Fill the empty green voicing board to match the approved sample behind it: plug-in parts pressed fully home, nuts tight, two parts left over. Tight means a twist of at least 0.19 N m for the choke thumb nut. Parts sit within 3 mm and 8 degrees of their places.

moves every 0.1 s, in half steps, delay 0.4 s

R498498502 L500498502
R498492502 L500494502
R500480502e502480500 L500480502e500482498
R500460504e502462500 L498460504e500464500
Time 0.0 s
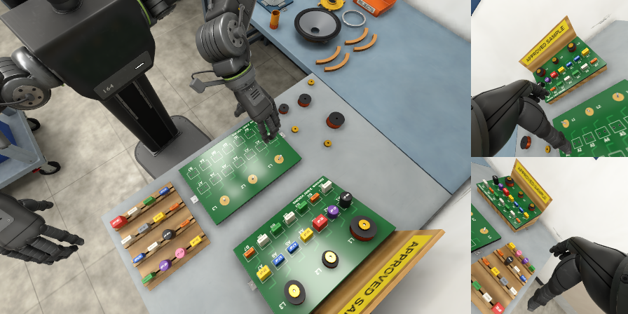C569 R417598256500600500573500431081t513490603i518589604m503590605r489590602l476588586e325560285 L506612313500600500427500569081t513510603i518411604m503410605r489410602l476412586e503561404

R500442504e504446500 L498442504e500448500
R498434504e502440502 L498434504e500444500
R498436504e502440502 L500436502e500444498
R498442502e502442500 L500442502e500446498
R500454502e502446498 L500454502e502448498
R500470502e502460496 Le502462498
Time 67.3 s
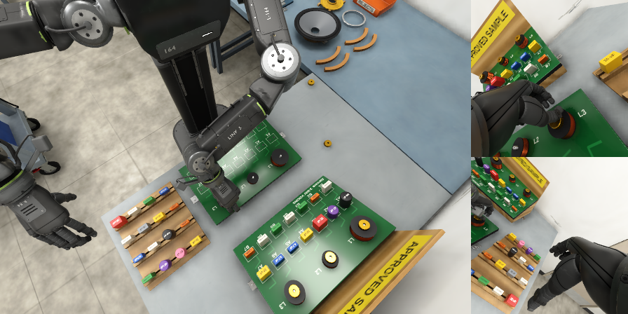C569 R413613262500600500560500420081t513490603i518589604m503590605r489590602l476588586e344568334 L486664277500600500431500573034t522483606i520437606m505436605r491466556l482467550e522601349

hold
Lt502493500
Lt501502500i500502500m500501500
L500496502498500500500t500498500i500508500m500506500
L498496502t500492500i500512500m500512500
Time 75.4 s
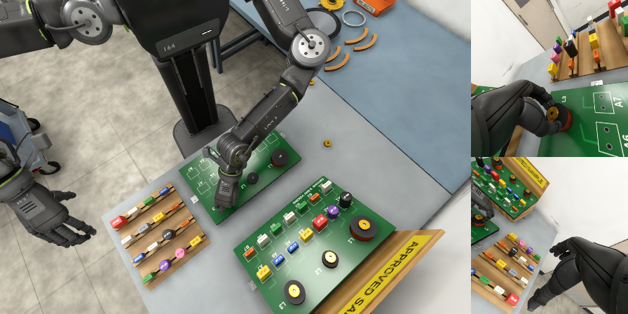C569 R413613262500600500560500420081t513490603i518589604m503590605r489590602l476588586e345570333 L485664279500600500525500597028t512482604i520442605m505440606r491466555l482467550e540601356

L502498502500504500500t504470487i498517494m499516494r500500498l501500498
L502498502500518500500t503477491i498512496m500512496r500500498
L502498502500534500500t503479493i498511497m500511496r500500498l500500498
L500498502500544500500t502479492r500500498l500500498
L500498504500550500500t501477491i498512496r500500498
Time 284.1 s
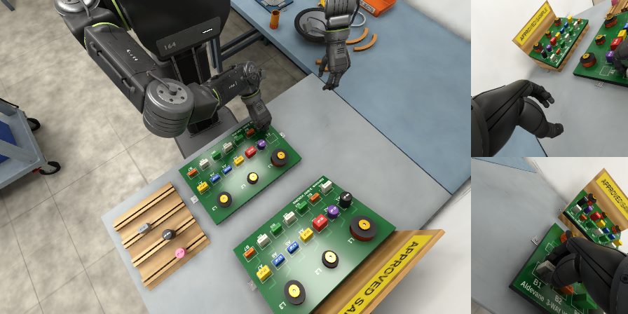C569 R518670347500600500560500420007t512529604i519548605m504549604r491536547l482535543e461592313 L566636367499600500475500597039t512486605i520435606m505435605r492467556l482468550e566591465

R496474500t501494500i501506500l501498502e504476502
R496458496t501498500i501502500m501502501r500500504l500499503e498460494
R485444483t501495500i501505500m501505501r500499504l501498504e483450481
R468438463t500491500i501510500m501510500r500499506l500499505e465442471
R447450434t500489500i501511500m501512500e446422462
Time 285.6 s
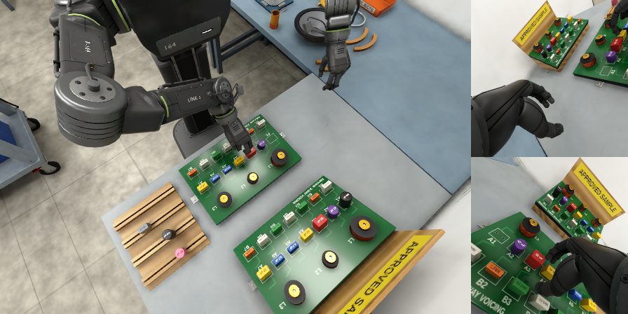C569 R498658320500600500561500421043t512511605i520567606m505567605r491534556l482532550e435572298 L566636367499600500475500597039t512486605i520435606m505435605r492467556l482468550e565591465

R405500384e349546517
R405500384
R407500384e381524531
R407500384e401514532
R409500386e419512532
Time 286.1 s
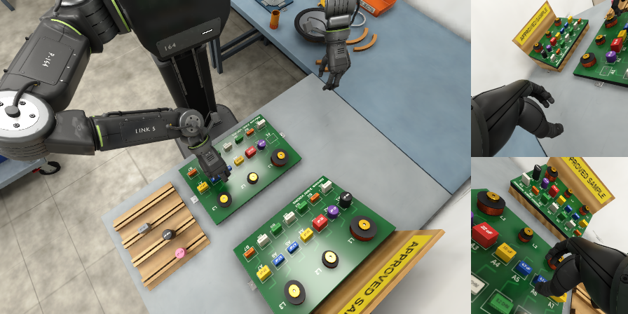C569 R482657300500600501561501421043t512511605i520567606m505567605r491534556l482532550e403577294 L566636367499600500475500597039t512486605i520435606m505435605r492467556l482468550e565592465

R409498386
R411498388e445508526
R420498399e457510522
R430498413e473506515
R445498434e484502509
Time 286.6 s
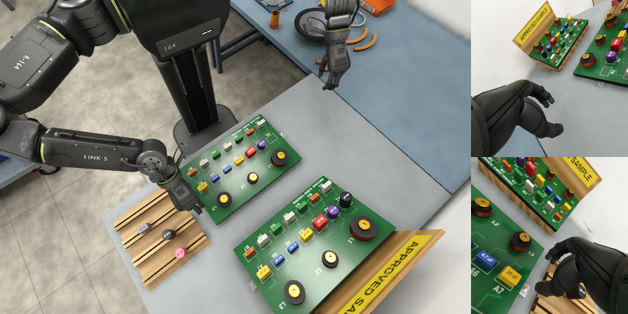C569 R462658275500600501561501421043t512511605i520567606m505567605r491534556l482532550e380581300 L565636367499600500475500597039t512486605i520435606m505435605r492467556l482468550e565592465

R460498452e492500504
R477498471e496500502
Re500500500
hold
hold
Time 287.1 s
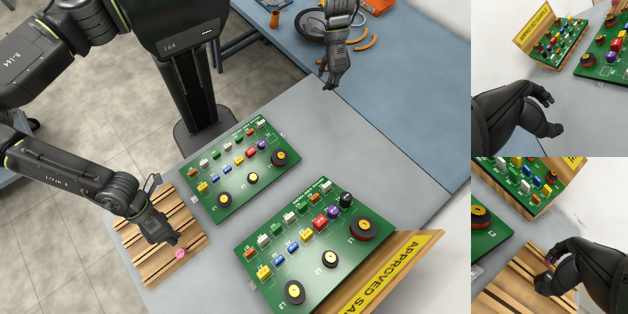C569 R447658256500600501561501420043t512511605i520567606m505567605r491534556l482532550e371582304 L565636367499600500475500597039t512486605i520435606m505435605r492467556l482468550e565592465

hold
hold
hold
R500500504
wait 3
R498508502
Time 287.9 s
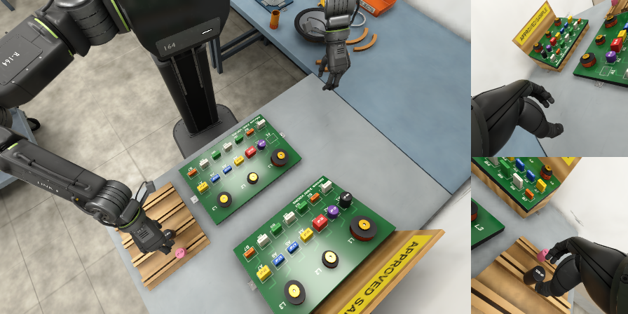C569 R444658252500600500560500420043t512511605i520567606m505567605r491534556l482532550e371582304 L565636367499600500475500597039t512486605i520435606m505435605r492467556l482468550e565591465

R498520504
R498534504
R498544502
R498544502
R498540502t500503500i500497500m500497500
R498530502t500506500i500495500m500495500
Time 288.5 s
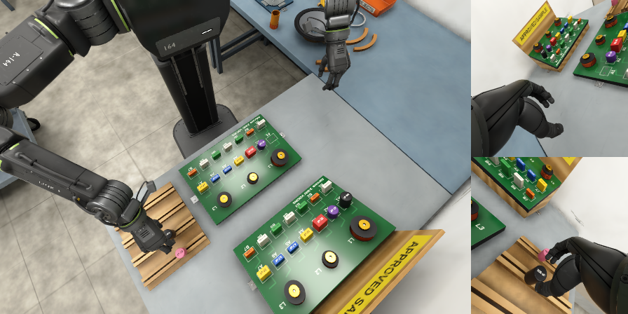C569 R444659252500600500561500420043t512511605i520567606m505567605r491534556l482532550e371582304 L565636367499600500475500597039t512486605i520435606m505435605r492467556l482468550e565591465

R498518502i500495500m500495500
R500510502t500505500i500494500m500495500
Rt500504500i500494500m500495500
Rt500504500i500494500m500495500
Rt500504500i500494500m500495500
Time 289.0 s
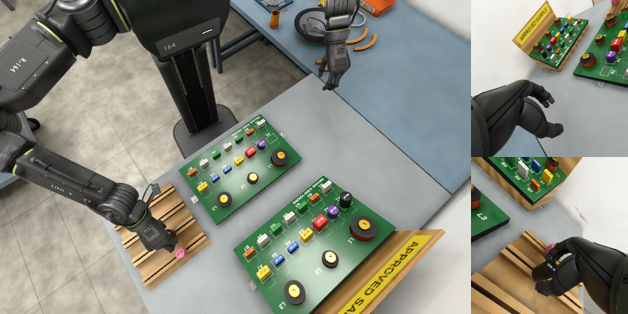C569 R444667253500600500560500420039t512513605i520565606m505565605r491534556l482532550e373586303 L565636367499600500475500597039t512486605i520435606m505435605r492467556l482468550e565591465

Rt500502500i500494500m500495500
Rt501505499i500497499m500498499
Rt501513497i499494498m500495498r500500498l500501499
R498498502t502520494i499492497m500492496l500500498
R498486502t502520494i499491497r500500497l501500498
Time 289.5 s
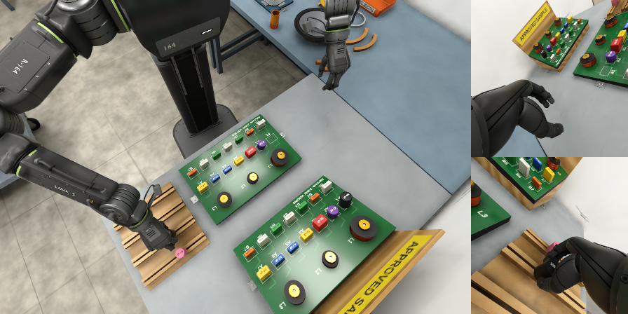C569 R444669253500600500561500420026t512519605i520557606m505558606r491534556l482532550e374587303 L565636367499600500475500597039t512486605i520435606m505435605r492467556l482468550e565591465

R498470502t502520494i499489497m500490496l501500498
R500446504i498489497r500500498l501500498e490472504 Le502498500
R506428510r500500498l500500498
R529420531r500500498l500500498
R554426556
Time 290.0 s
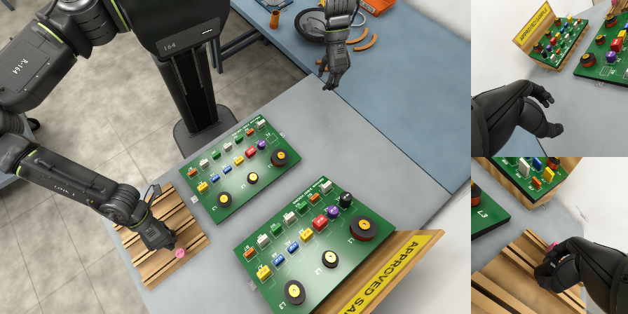C569 R444668253500600500560500420023t513521604i520556605m505557605r491534554l482533548e373587303 L565636367499600500475500597039t512486605i520435606m505435605r492467556l482468550e565591465

R580448581r500500498l500501498
R594470596e547490476
R603488604e561494469
R605496608r500501498l500501499e579498465
R605498608e589504466 Le500504500
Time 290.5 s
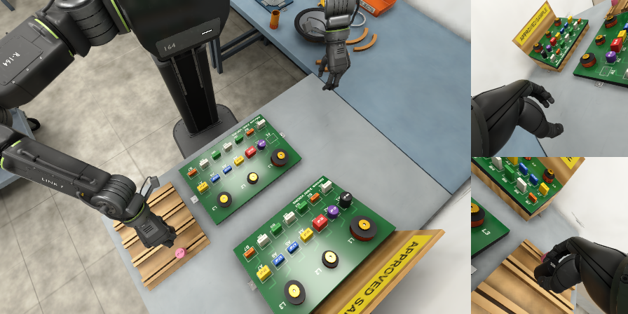C569 R448656256500600500560500420023t513521604i520556605m506557605r492534551l482533546e371581304 L565636367500600500475500597039t512486605i520435606m505435605r492467556l482468550e566591465

R605498608e601508468
R605498610e609510471 Le500508500
R605498610e617510475
R605498610r500501499l500501499e629512482
R603500610e636510490
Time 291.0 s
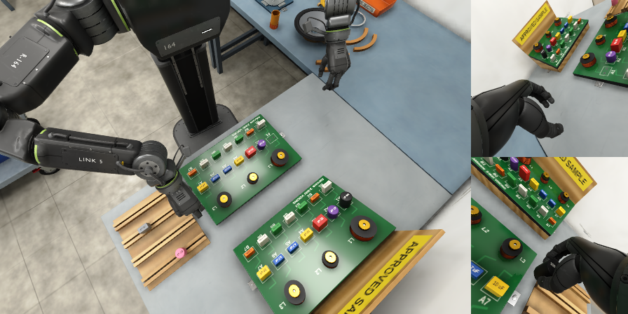C569 R466652273499600500560500420023t513521604i520556605m506557605r492534549l482534544e383580299 L565636367499600500475500597039t512486605i520435606m505435605r492467556l482468550e566590465

R605498608e640510500
R605498610e651486512
R605498610e663464529
R605498610e666446545
R603498608e655460555
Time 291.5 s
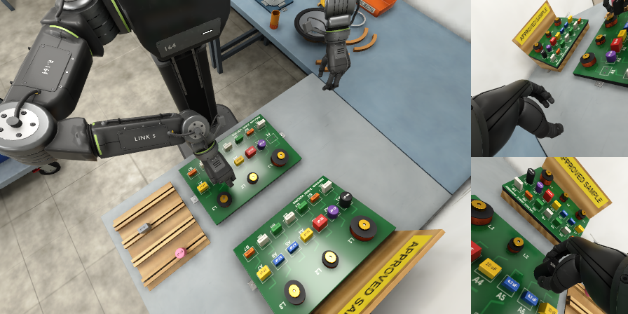C569 R489652296499600500560500420023t513521604i520556605m506557605r492536547l482535543e406582294 L566637367499600500475500597039t512486605i520435606m505435605r492467556l482468550e565592465

R601500606e643486564
R596508600e623520563
R586522592e596556554
R563542569e566582541
R538554544e533594525 Le500502502
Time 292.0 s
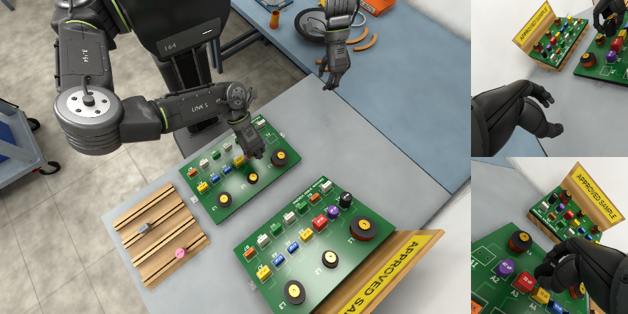C569 R511652317499600500560500420023t513521604i520556605m506557605r492536547l482535542e438577299 L566637367499600500475500597039t512486605i520435606m505435605r492467556l482468550e565592465

R517552521e513580513
R502542508e500560506
R498526502e496540502
hold
R498504500
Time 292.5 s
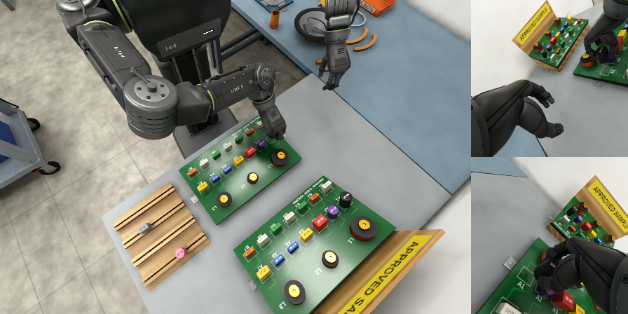C569 R527658334499600500560501420023t513521604i520556605m506557605r492536547l482535542e456586309 L566637367499600500475500597039t512486605i520435606m505435605r492467556l482468550e566592465

hold
hold
hold
hold
hold
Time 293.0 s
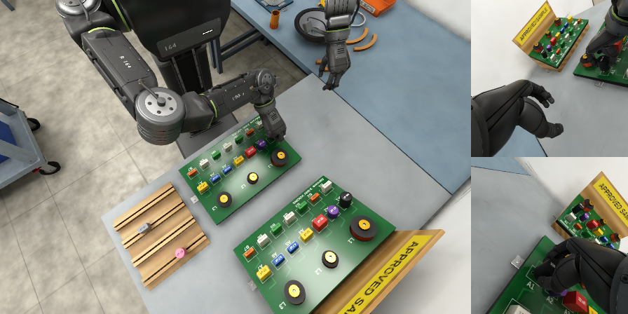C569 R528663335500600500560500420023t513521604i520556605m506557605r492536547l482535542e456594309 L566636367499600500475500597039t512486605i520435606m505435605r492467556l482468550e566592465

R496498498
hold
hold
R496498500
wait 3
R500502502e500510502
